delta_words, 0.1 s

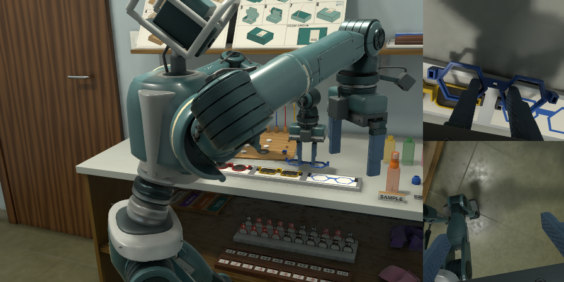R 241 278 720, 0 100 0, 27 0 -96, 110. L 289 512 1316, 0 100 0, 93 0 -37, 33. Base. Camera 1365, -1 31 95, 100 5 0

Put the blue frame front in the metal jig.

R right 0 L right 35 down 4 near 38 cw 1 close 5 B500500500
